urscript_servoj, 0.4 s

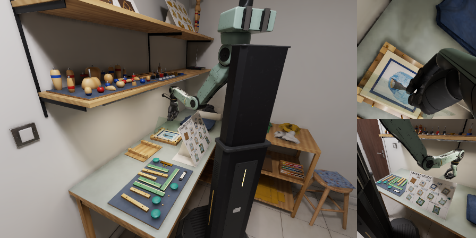R joints -17 32 68 2 -103 62, 616 215 179, -47 44 -77, 53 -56 -64, 0, tips 19 45 148, 32 60 150, 8 63 149, -13 51 68. Torso joints 820. Base. Camera -735 521 741, 89 -26 -38, -27 -96 3
servoj([-0.2910, 0.5572, 1.1943, 0.0310, -1.8026, 1.0833])
rq_move(255)
set_thumb([0.019, 0.045, 0.148])
set_index([0.032, 0.060, 0.150])
set_middle([0.008, 0.063, 0.149])
set_ring([-0.013, 0.051, 0.068])
set_torso([0.820])
set_base([0.000, 0.000, 0.0000])

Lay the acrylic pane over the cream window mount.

servoj([-0.2842, 0.5831, 1.1148, 0.0406, -1.7904, 1.0903])
set_thumb([0.022, 0.069, 0.139])
set_index([0.027, 0.048, 0.145])
set_middle([0.007, 0.054, 0.144])
set_ring([-0.013, 0.050, 0.068])
set_base([0.000, 0.000, -0.0001])
